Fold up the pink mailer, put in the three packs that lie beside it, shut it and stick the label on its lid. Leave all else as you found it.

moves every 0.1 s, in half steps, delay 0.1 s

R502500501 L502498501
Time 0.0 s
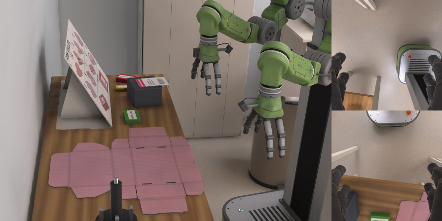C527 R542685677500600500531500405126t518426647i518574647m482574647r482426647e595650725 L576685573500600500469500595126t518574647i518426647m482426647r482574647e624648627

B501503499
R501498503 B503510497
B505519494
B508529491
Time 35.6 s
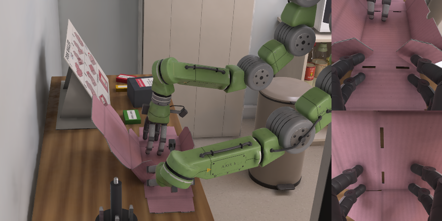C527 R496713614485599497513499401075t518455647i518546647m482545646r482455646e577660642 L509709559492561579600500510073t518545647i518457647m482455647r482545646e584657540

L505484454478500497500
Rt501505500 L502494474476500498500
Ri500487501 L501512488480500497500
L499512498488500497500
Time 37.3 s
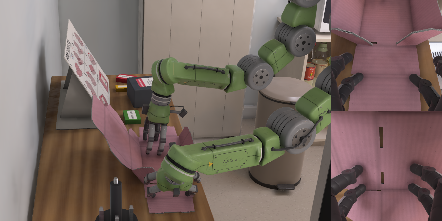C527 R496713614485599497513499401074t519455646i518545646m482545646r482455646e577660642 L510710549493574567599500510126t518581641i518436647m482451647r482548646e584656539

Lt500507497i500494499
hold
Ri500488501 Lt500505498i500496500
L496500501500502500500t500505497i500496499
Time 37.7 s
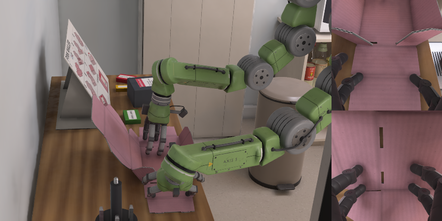C527 R496713614485599497513499401074t519455646i518545646m482545646r482455646e577660642 L510710549493574567599500510126t518589638i518430646m482451647r482548646e584656539

L482498500501508494500t500505497i500496499
L469496499503516486500t500505497i500495499
Rt500505501 L463496500506518485500t500504498
L466498498505516487500t500503498i500496499
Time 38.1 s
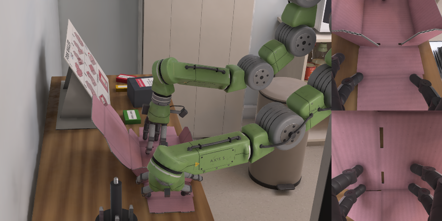C527 R496713614485599497513499401074t518455647i518545646m482545646r482455646e577660642 L506709549503572569600494502126t518595634i518424645m482451647r482548646e576652536

L467498499503514486500t500504497i500496499
Re510506502 L472494504503512488500t500504496i500497499e419424479
Rt500504500e510504502 L480494524501508494500e451452499
Re508514502 L488498542t500501499e486486507
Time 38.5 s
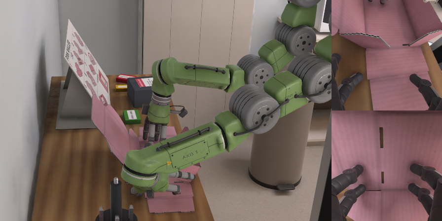C527 R496713614485599497513499401074t519455647i518545647m482545646r482455646e577659642 L500708549517568571598484491126t518600631i518420644m482451647r482548646e557638531

L495502548t500499501e510516527
L501500539e519524525
L513504526501502506500e534536520
L521506515501504515500t500500499e549544518
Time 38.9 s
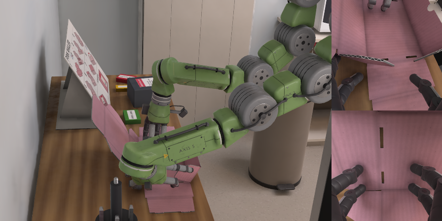C527 R496713614485599497513499401074t519455647i518545647m482545646r482455646e577660642 L500709558517569570598485491126t518599631i518420644m482451647r482548646e557639535

Rt499504500e508514502 L529506515496500518500t500501499e568554524
Re508520502 L531504517490494518500t500500499e580552529
L530504521489490514500t500499501
L525504524489486510500i500504502
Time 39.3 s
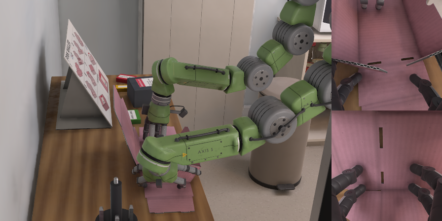C527 R496713614485599497513499401074t518455647i518545646m482545646r482455646e577661642 L505710560507574567600497494126t518600630i518417643m482450647r482548646e571649540

Rt500504500 L514504526490482506500i500507503
L507504524494484501500i500511505
L502508517498488500500i500511505
L501512515498492500500t500497502
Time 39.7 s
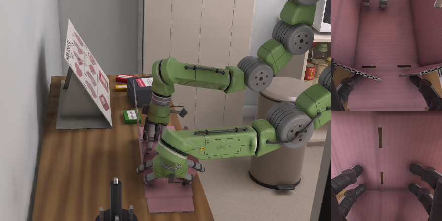C527 R496713614485599497513499401074t518454646i518544646m482545646r482455646e577661642 L508710563495577563600500507126t518599631i518418643m482451647r482548646e584656545

Ri500490501 L502518511t501492507
Rt500505500 L502524511t502491507r500501501
L502526509t502490507r500500502
Ri500491501 L504526509t502491507m500498500r500496503
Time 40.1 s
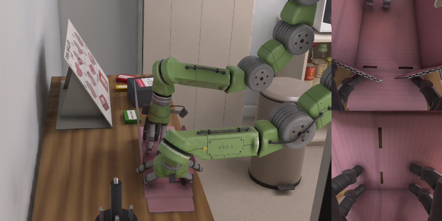C527 R496713614484599497513499401074t518454646i518544647m482545646r482455646e577661642 L507711564493577563599501510126t519595634i518420644m482452646r482550645e585656545

Lt501491506r500494503
Ri500491501
Rt501505500i500492501
hold
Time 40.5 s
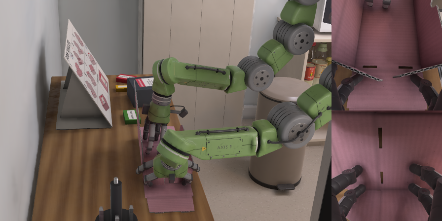C527 R496713614484599497513499401074t518454646i518544647m482545646r482455646e577661642 L507711563494577563600500510126t519589639i518420644m482451646r482550647e584656545

hold
Lt499503498m500499500r500499499
Ri500493501 Lt499481509
Rt500505501 Lt498482509
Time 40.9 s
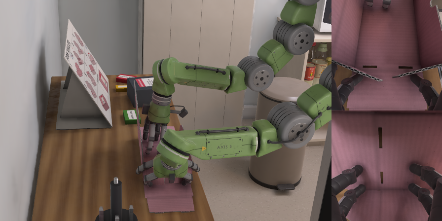C527 R496713614484599497513499401073t518455646i518544647m482545646r482455646e577661642 L507711564494577563599500510126t519590638i518420644m482451646r482550646e584656545

Lm500497501r500497500
Lt500487506m500498502r500497502
Ri500493501 Lt501489505m500499502r500495503
Rt501504500
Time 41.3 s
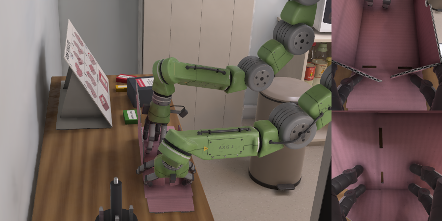C527 R496713614484599497513499401073t518455647i518544647m482545646r482455646e577661642 L508711564493577563599501511126t517577645i518420644m482450647r482549645e585657545

hold
Ri500494501 Lt502497501m500502499r500502501
Lt502498501m500503499r500503501
Rt500503500 Lt503498501r500505501
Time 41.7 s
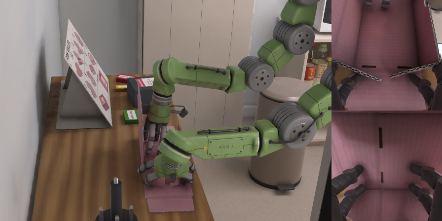C527 R496713614484599497513499401073t519456647i518544647m482545646r482455646e577661642 L508711564493577563599500510126t518577645i518421644m482450647r482548646e585656545

L502526511m500503499r500505501
Lt503493503r500503501
R505522505i500495501 Lt502490505m500502500r500502502
R505512505
R505496505t500502500
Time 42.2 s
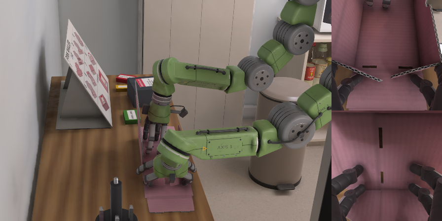C527 R496713614484599497513499401073t518456647i518544647m482545646r482455646e577661642 L507711564494577563599500510126t520580644i518421644m482452645r482550646e585656545

R507466504 Lt498492502m500499501r500500501
R508432502t500498500i500499500 Lt497489503m500499502r500499501
R516418504t500497500i500504499 Lt497485504m500500502
R521420507497506497500i500505499 Lt498484505m500501502r500498501
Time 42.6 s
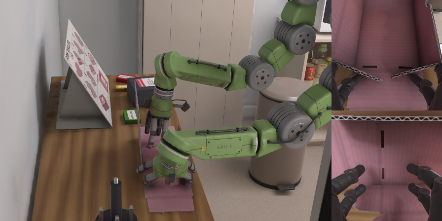C527 R498705614484599498513500401067t519457647i518540648m482545646r482455646e578659642 L507711564494577563599500510126t518579644i518421644m482452646r482550646e585656545

R520450521482528490500 Lt500484506m500500502r500497502
R514484536463552481500 Lt502489505m500500502
R512504546455566473500
R510506547456568469500
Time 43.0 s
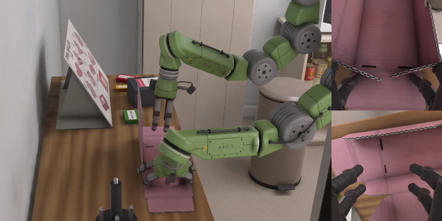C527 R502694618489599487492486401074t519455647i518545647m482545646r482455646e580656646 L508711564493578563599500510126t517576646i518422645m482451647r482548646e585656545

R510506545457566465500
R511506542458564461500
R513508540459562458500
R513508540461560456500
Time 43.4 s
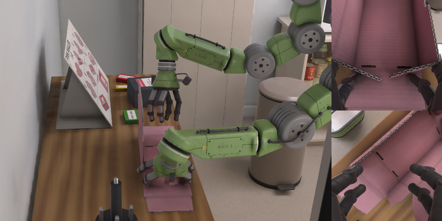C527 R506695627499591458442466426074t519455647i518545647m482545646r482455646e581653653 L507711564493577563599500510126t517575646i518422645m482450647r482547647e585656545

R513510540462558450500
R513510540463554446500
R511510540466550445500
R513516534471542448500
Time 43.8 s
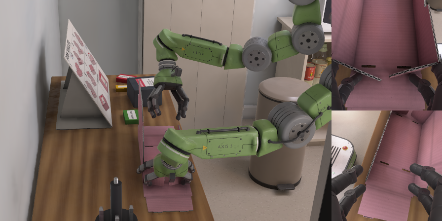C527 R509696634506574433407479469074t519455647i518545647m482545646r482455646e580649659 L507710564493577563599500510126t517575646i518422645m482450648r482547647e585656545

R508530510483526469500
R503546486494508488500
R500556473
R497556470
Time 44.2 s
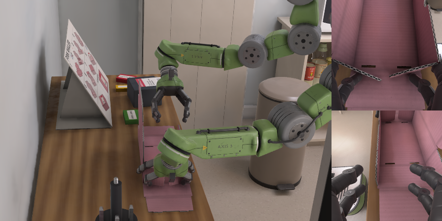C527 R511701637507561421400500490074t519455647i518545647m482545646r482455646e578649663 L507710564493577563599500510126t517575646i518422645m482450648r482547647e585656545

R483538477
R468518486
R460506489
R460502487500502500500
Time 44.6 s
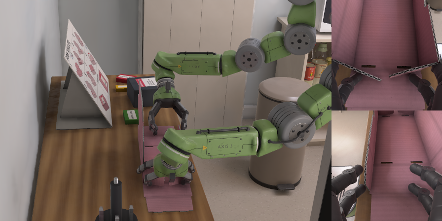C527 R508709632508562422401500490074t519455647i518545647m482545646r482455646e575652662 L507710564493577563599500510126t517575646i518422645m482450648r482547647e585656545

R466500471
R474502453
R487502440t500502500
R498502436
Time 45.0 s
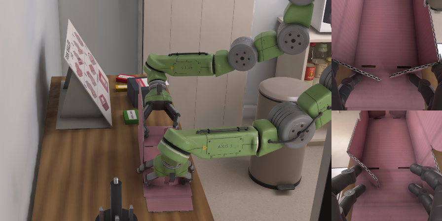C527 R502709626508561421400500490075t518454647i518545647m482545646r482455646e569651661 L507710564493577563599500510126t517575646i518422645m482450648r482547647e585656545

R509502436t501503500
R514504438t502506501i500503500 Lt501500500m500503499r500503500
R511500463t501502500 Lt502502499m500504499r500505499
Rt501500500i500503500 Lt503500500r500507499
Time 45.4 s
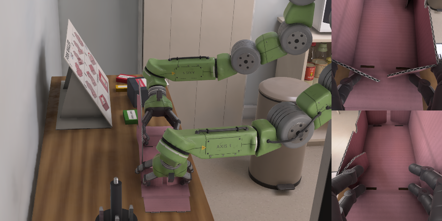C527 R503709614508561422401500490071t518456646i518544647m482545646r482455646e572652657 L507711564493577563599500510126t518575646i518420644m482448647r482547647e585656545

R500502518 Lt503496502m500506499r500508500
R497502547t501498500 Lt502490505m500508500r500506501
R491500572t501497500 Lt501489505m500509500r500502501
R484500585t500497500i500499500
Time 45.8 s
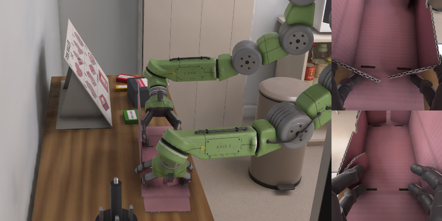C527 R503709617507562422400500491073t519458646i518546647m482545646r482455646e572652657 L506711564493577563599500510126t520578645i518421644m482450646r482549645e585656545

R478502587
R474500578500502500500t499499500
R488500553502520500500 Lt498498500m500499501r500503501
R498502524502538500500 Lt497499500m500499502r500502502
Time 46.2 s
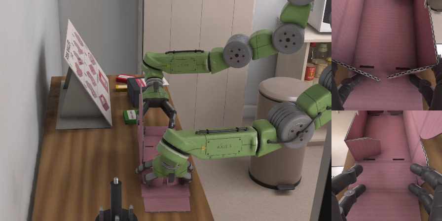C527 R498709635507561421400500491074t519455646i518545647m482545646r482455646e565649665 L507711564493577563599500510126t520576646i518420644m482452645r482547645e585656545

R476500497500544500500 Lt496499500m500500502r500500502
R446498475500536500500 Lt497500500m500500502r500498502
R460500450500520500500 Lt498498501m500499502r500498502
R496502439500504500500 Lt501496503
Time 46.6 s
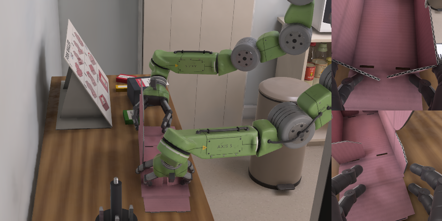C527 R492709636485561422402500518075t519455646i518545647m482545646r482455646e573652663 L507711564493578563599501511126t516577646i518421644m482452646r482547646e585656545

R523502464500478500500
R533500499500456500500
R534500514500456500500 Lt504497500m500497499r500504500
R535502508500468500500e485498505 Lt505498499m500496498r500507500
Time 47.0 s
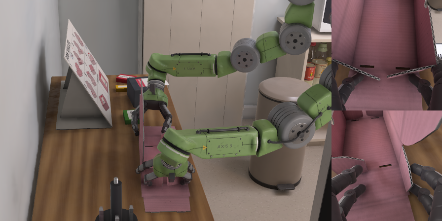C527 R495709629495562421400500506075t519455646i518545647m482545646r482455646e570651662 L507711564493578563599501511126t517578646i518421644m482452647r482546646e585656545

R538502486500482500500 Lt506498498m500495498r500508500
R537500465 Lt504497499m500493499r500506501
R522498468i500496500 Lt501496501m500491500r500503502
Lt497493504m500495501r500501502
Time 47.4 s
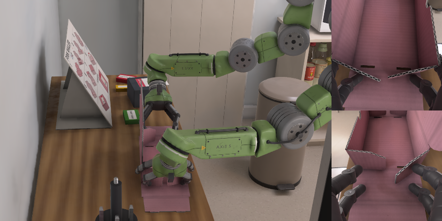C527 R503709627507562422400499491078t519455646i518548647m482545647r482455646e572652661 L506711564493578563599500510126t522577644i518422645m482451645r482548645e585657545

R500500498i500495500
Lt496497502m500503501
Lt496494504m500505502r500503502
R499500498502500500500t500502499i500496498m500498499r500502498 Lt496490505m500508503
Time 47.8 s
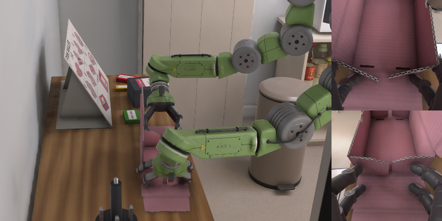C527 R504709625507562421400500491074t519455646i518545646m482545647r482455646e573653660 L507711564494578562599500510126t519575646i518421644m482448646r482547646e585657545

R498500481512504501500t500503500i500495500m500495500r500505500 Lt497489505r500502502
R496502464524506502500t500510499i500486498m500485499r500515499 Lt500490504m500509502
R498502446518506500500t500513499i500483497m500482498r500517498 Lt503493503m500511501r500504501
R502506431t501513500i500489497m500489499r500511498
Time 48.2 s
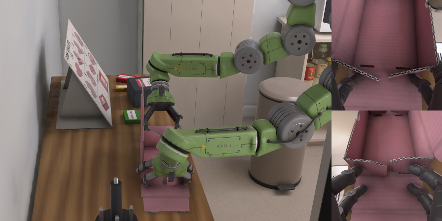C527 R503709624505568427400500492070t517454645i518540645m482541646r482460646e574652658 L507711564493578562600501510126t515575647i518421644m482448647r482546646e585657545

R501508426502506500500t502513500i500496499m500497499r500503498 Lt505500499m500505499
R498510430t503511500i500504501m500503500r500497500 Lt506502498m500506499r500507501
R500502465t501499500i500507502m500505500r500495500 Lt506502498m500506499
R501500486t500496500i500508501m500506500r500494500 Lt504500499m500507499r500504501
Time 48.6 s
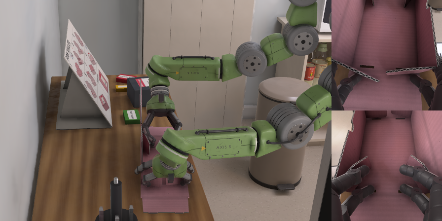C527 R503710611506571430400500492046t518466645i518528643m482530645r482470644e576653654 L506711563494578563600500510126t519578645i518420644m482449646r482549646e584657545

Rt500496500i500507500m500506500r500494500 L512526511500500500500t501497502m500508501r500502502
Rt500496500i500506500m500505500 Lt496492504r500500502
Rr500496500
R499498504t500497500i500505500m500503500 Lt495492504m500498502
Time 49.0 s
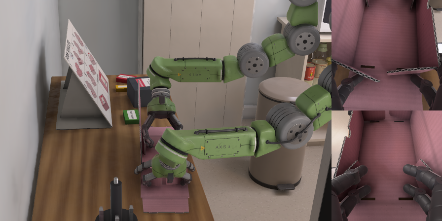C527 R504710610504571430400500494055t518463645i518534644m482536645r482464644e577653653 L506711564494578563600500510126t522580644i518420644m482452646r482550646e584657545

R497498524i500505500r500497500 Lt495491504m500498502
R495500548m500502500 Lt496491504r500500502
R494498570t500498500i500505500m500502500 L510526511t498491504m500498501r500500502
R494494581500498502500 Lt502491504m500497501
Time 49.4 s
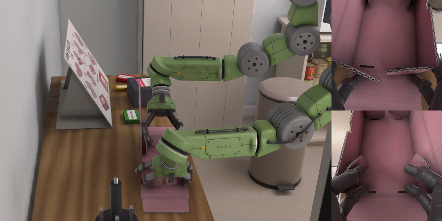C527 R504709614504571430400500494059t518461645i518535644m482539645r482461644e577653655 L507711564493578562599500510126t515576646i518419643m482451647r482548646e585657545

R492480578506484512500r500499500 Lt505493504
R494470568513468524500t500498499i500504500m500502499r500497500
R496468551520452536500 Lt502499500m500501500r500503500
R498482524516462526500t500499500m500502500 Lt501498499r500505500
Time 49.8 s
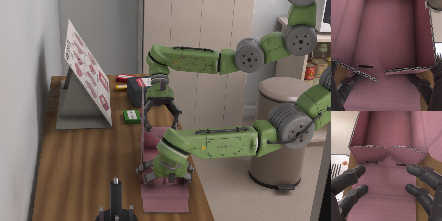C527 R502705630505574433402491483065t518459645i518540644m482540645r482460644e574651659 L507711564494578563600500510126t518578646i518419644m482450647r482547647e585657545

R499494506508484510500i500501500m500501500 Lt501502497m500503499r500508500
Lt501499497r500508500
Lt501498499r500506501
Lt500496502m500500501r500503502
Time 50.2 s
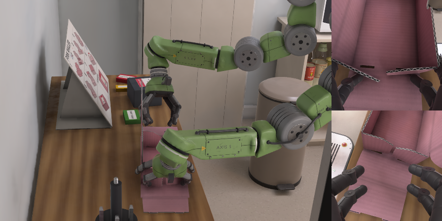C527 R502703633506580440408481466069t518458645i518542644m482542644r482458644e574650659 L506711564493578563599500510126t519578644i518421644m482452646r482549645e585657545

L502500500500500500500
hold
Lt499492505m500499501r500499501
Lt498489506m500498501r500496500
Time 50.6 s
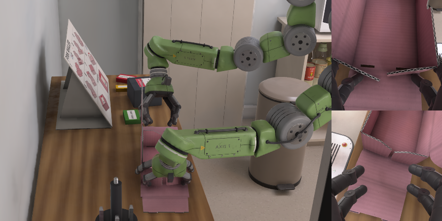C527 R502703634506580440408481466069t518458645i518542644m482542644r482458644e574650659 L506711564494578563599500510126t519577645i518422645m482452646r482551647e585657545

Lm500497500r500494499
L500502500t499489505m500497500
Lt500493503r500498499
R500498502501496502500 L502506500t501498501m500500499r500502500
